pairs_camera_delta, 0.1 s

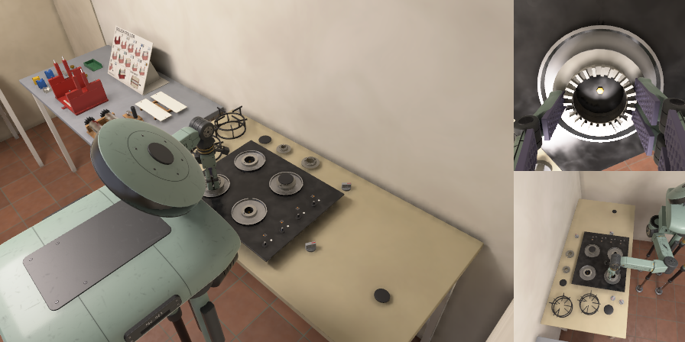R -177 32 1589, 7 75 66, 23 63 -74, 64. Base. Camera 1972, -8 -74 -66

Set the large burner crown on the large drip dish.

position x=+0 y=+4 z=+3 grip=-11 | base forward=+0 left=+0 turn_left=+0.0
